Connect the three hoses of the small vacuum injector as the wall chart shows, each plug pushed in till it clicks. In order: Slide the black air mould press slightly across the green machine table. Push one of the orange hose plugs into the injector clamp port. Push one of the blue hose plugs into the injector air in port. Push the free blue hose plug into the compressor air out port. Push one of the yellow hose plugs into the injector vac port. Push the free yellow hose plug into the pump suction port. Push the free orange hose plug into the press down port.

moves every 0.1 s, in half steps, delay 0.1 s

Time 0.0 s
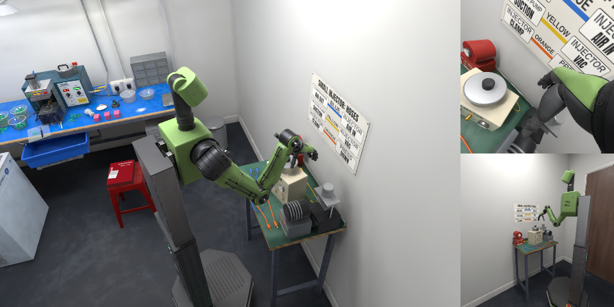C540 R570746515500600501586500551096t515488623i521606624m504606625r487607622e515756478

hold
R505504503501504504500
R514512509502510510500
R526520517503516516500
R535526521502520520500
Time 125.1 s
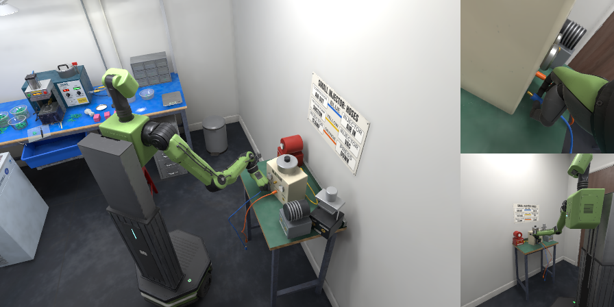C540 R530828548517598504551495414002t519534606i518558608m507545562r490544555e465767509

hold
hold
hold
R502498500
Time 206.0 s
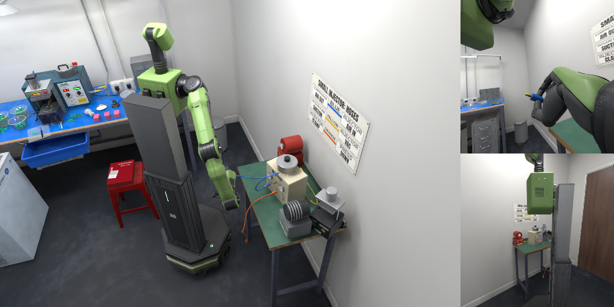C540 R469785543455542579546435560001t516535606i518557609m506545563r490543556e463719512

hold
hold
hold
hold
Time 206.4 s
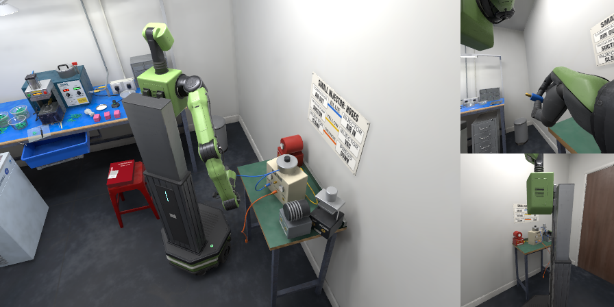C540 R469785543455542579546435560001t516535606i518557609m506545563r490543556e463719512

hold
hold
hold
hold
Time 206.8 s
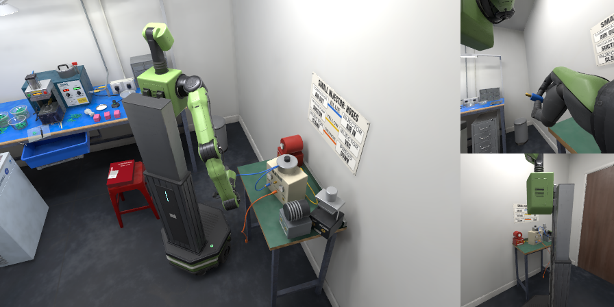C540 R469785543455542579546435560001t516535606i518557609m506545563r490543556e463719512

R506506517497498507500
R516516537493498514500
R527526560488498521500
R534530575485498524500
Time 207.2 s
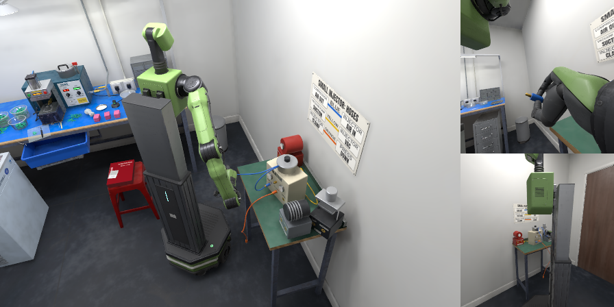C540 R471787547453541578548438562001t516535606i518557609m506545563r490543556e464719512

R536530582481498526500
R534530583479500527500
R533530581479504525500
R533528577479506525500
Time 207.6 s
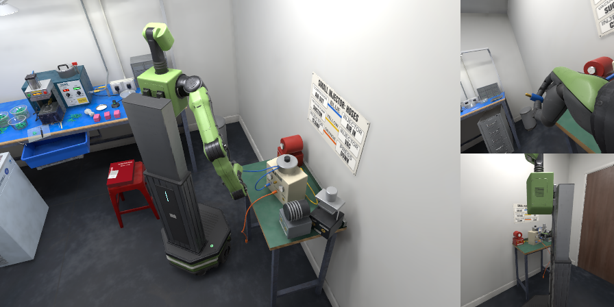C540 R478793563444541572557457570001t516535606i518557609m506545563r490543556e469720514

R534526575476506523500
R534524575476508523500
R534522573478512521500
R531520571477514519500
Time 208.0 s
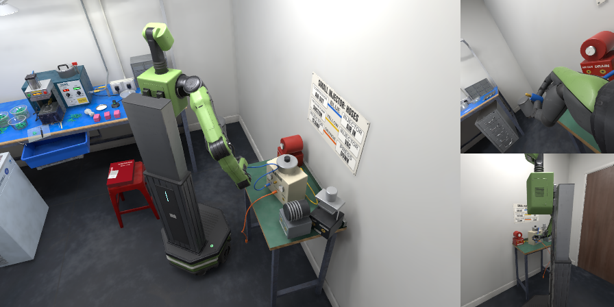C540 R485798580439542567566480572001t516535606i518557609m506545563r490543556e475720516

R533518569476514519500
R532518565477518517500
R533518560479520517500
R532516557479520515500
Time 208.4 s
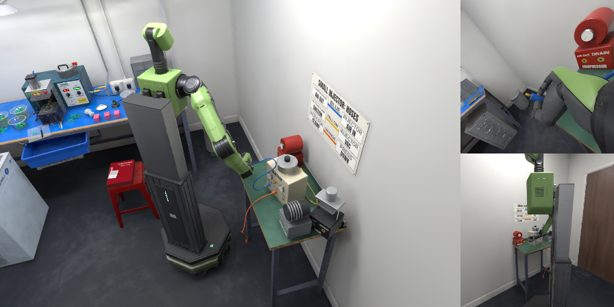C540 R492802594440544567575503566001t516535606i518557609m506545563r490543556e479720518

R532514553478522513500
R531514549480524512500
R530512545482526510500
R531510540482526510500
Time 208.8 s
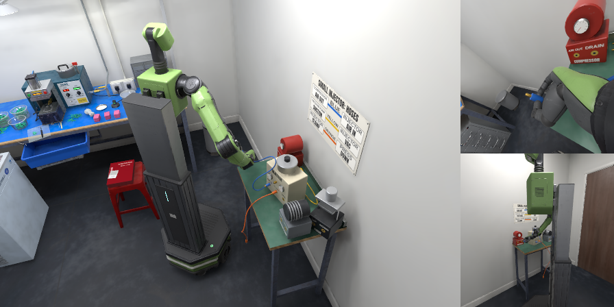C540 R499805606446549569584520551001t516535606i518557609m506545563r490543556e482722521

R532510536481528508500
R534508534483528506500
R531508530483528506500
R528508527485530505500
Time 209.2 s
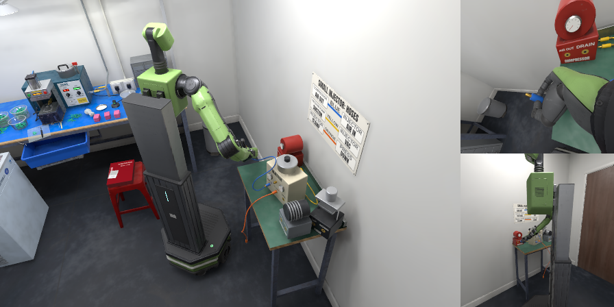C540 R506807614457555572590531530001t516535606i518557609m506545563r490543556e484724523

R527508521485530505500
R528506517484530503500
R529508512484530503500
R529508510486530503500
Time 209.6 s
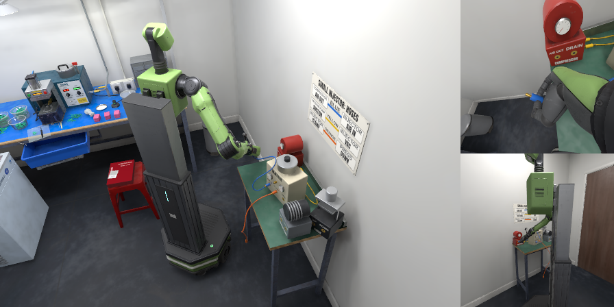C540 R513809618471562573593536505001t516535606i518557609m506545563r490543556e483728526

R527506511486530503500
R526506509486530501500
R526506505486530503500
R525508501486530503500
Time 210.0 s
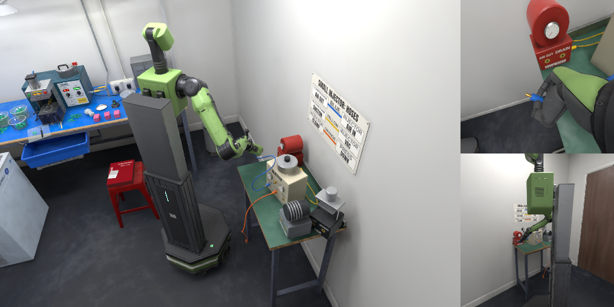C540 R519811620487569571591537481001t516535606i518557609m506545563r490543556e482733530

R524508499484530503500
R524508497484530503500
R522508495484530503500
R519508494484530503500
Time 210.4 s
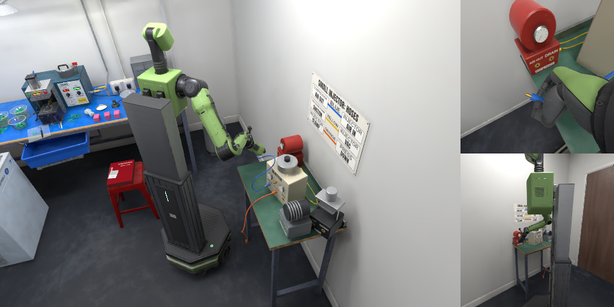C540 R525813620501576564583536457001t516535606i518557609m506545563r490543556e480739536

R520506496484530503500
R518506496487530505500
R517506492485530505500
R514508489483528506500
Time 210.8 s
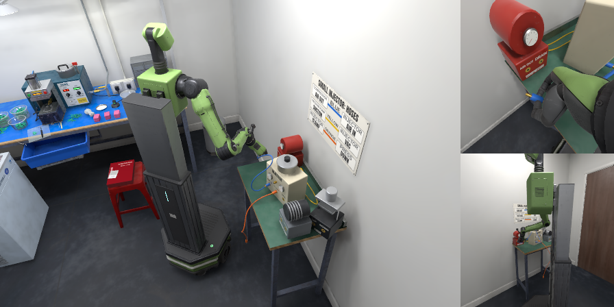C540 R530815618512583554570532436001t516535606i518557609m506545563r490543556e479745543

R514508489483528506500
R512508487483528506500
R512506487483528506500
R510506488483528506500
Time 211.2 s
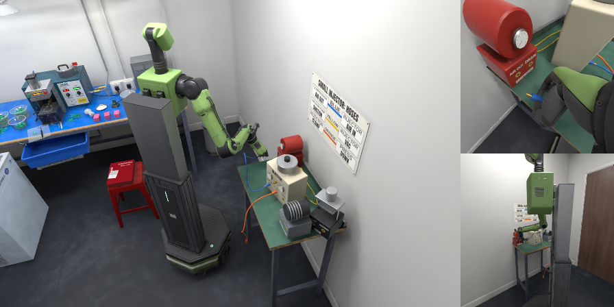C540 R533817615518590540553526419001t517535606i518557609m506545563r490543556e480749552

R508508488483528508500
R505508487483528508500
R505506485481528508500
R503504485481526508500
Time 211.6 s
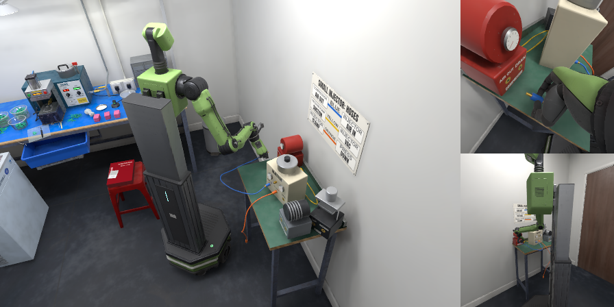C540 R534819612520595525534517407001t517535606i518557609m506545563r490543556e481752561

R502502489487520505500
R501500494491514504500
hold
hold
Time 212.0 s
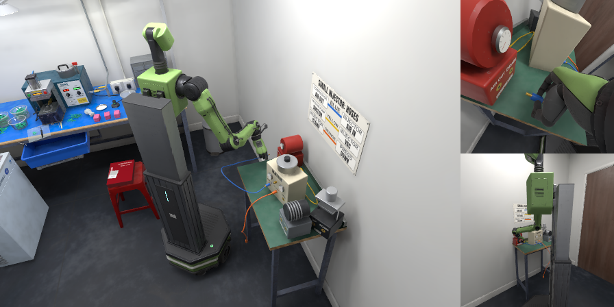C540 R535820609519598512519508402001t517535606i518557609m506545563r490543556e483753568

hold
hold
hold
hold
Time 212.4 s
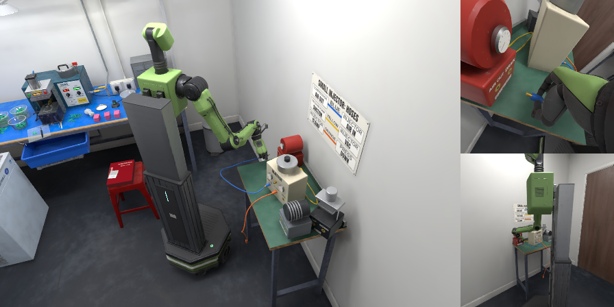C540 R535820609518598511518507402001t517535606i518557609m506545563r490543556e483753569

hold
hold
hold
hold
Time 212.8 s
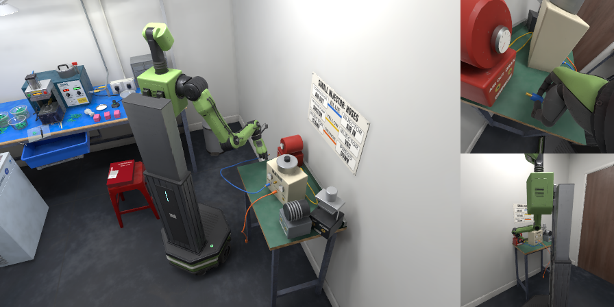C540 R535820609518598511518507402001t517535606i518557609m506545563r490543556e483753569

hold
hold
hold
hold
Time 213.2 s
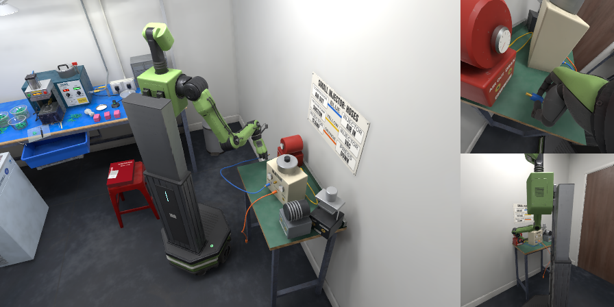C540 R535820609518598511518507402001t517535606i518557609m506545563r490543556e483753569

hold
hold
hold
hold
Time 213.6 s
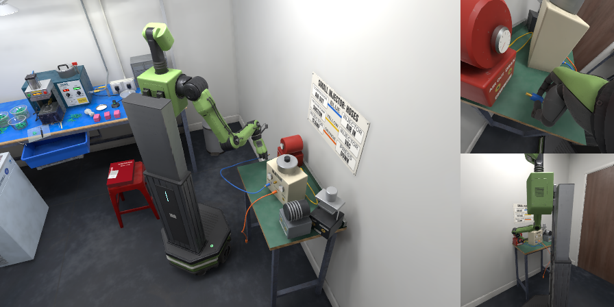C540 R535820609519598511518507402001t517535606i518557609m506545563r490543556e483753569

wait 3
R515508505497502503500
R532516507495502505500
R541518512493502508500
R543516509494502509500
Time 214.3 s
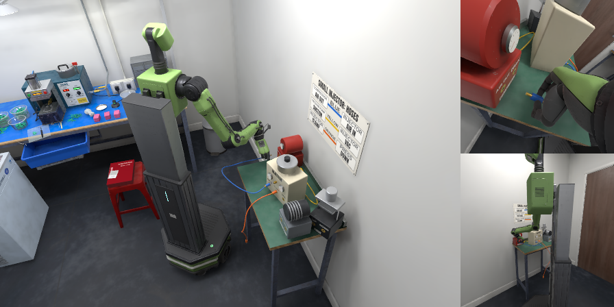C540 R539822609516598508517505402001t517535606i518557609m506545563r490543556e485753573

R539514510494504509500
R532512507494504509500
R526508505497502507500
R517504503500500502500
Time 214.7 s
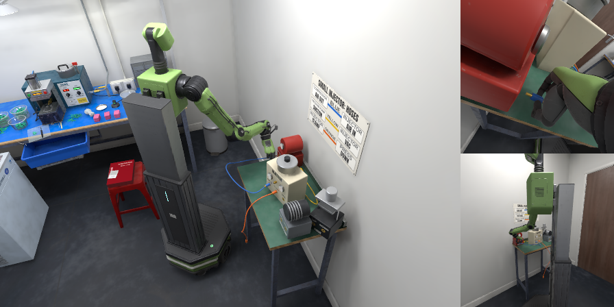C540 R547825611509600504514502401001t517535606i518557609m506545563r490543556e490750585

R509502502
hold
hold
R500500500
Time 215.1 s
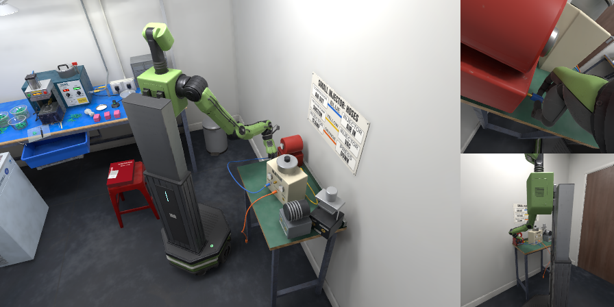C540 R549825612509600504514503401001t517535606i518557609m506545563r490543556e492749587

hold
hold
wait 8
R502500502
R507500503
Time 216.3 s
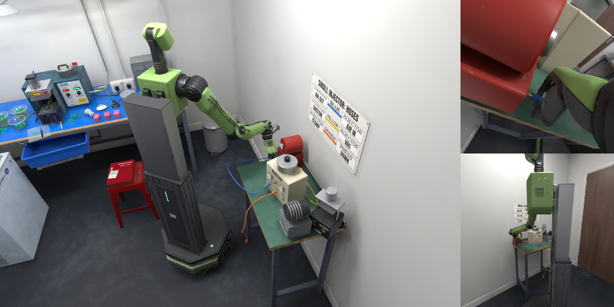C540 R549826612509600504514503401001t517535606i518557609m506545563r490543556e492749587

R513498503
R513498503
R509500504
R504500501500500500500
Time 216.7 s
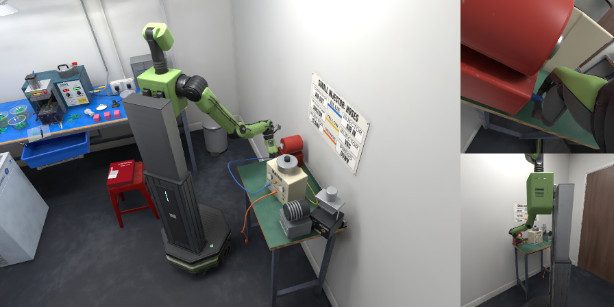C540 R551825612508600504514503401001t516535606i518557609m506545563r490543556e493748589

hold
hold
hold
hold
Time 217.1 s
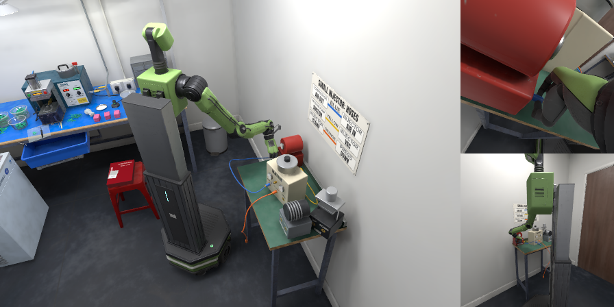C540 R551825612508600504514503401001t516535606i518557609m506545563r490543556e493748589

R504502501506500491500t504520488i505479486r500501499
R506504501512502481500t503517490i504481488
R506502499517502476500t503515492i504483490
R504500501518504478500t503514493i503485491
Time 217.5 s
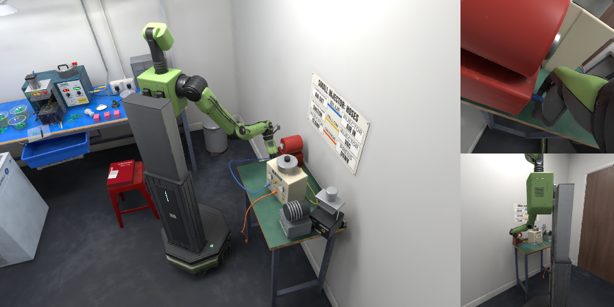C540 R551826612515599508514506401001t515535606i518557609m506545563r490544556e492749586

R503500503520504479500t504513493
R499498506519502482500t504513493i503487492
R501494504514502487500t504512494i502487493
R503494503
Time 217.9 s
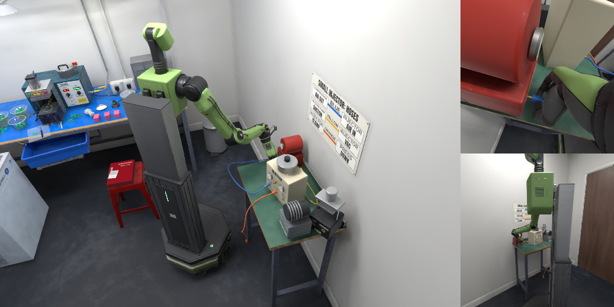C540 R552826612530593520514517402002t515534606i518557609m506545563r490544555e488751576

Rt503512494i502488493
R503500505
Rt503511495
hold
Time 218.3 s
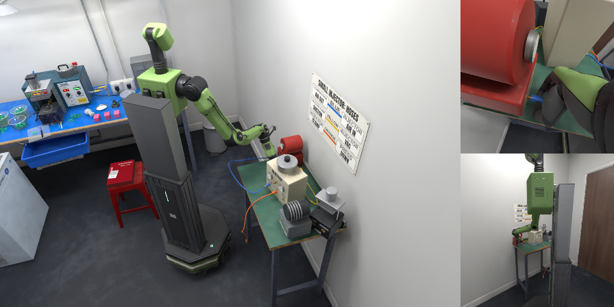C540 R552825613532592522513519403002t515534607i518557609m506545563r490544555e488751575

hold
hold
Ri502489494
Ri502490495
